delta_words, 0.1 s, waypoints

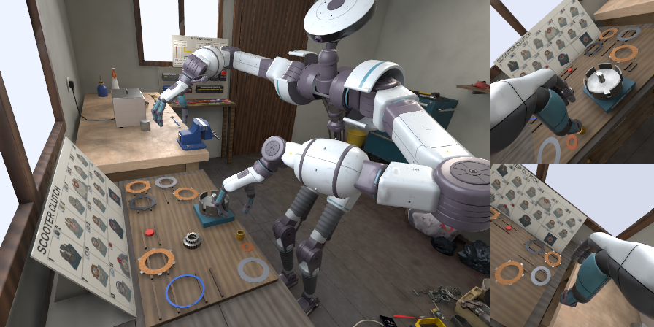R -290 361 1119, 0 100 -1, -85 0 -53, 86, tips 22 5 153, 30 111 155, 6 112 154. L 8 531 733, -1 100 0, 99 0 17, 46, tips 21 -24 153, 30 -90 154, 6 -91 154. Base. Camera 647, 3 44 90, 100 -8 0

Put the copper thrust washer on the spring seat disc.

R right 0 tipaway 0 close 1t500500500i500500500m500500500 L right 19 down 6 near 23 tipnear 1 cw 3 close 4t500499500i500500500m500501500 B500500500
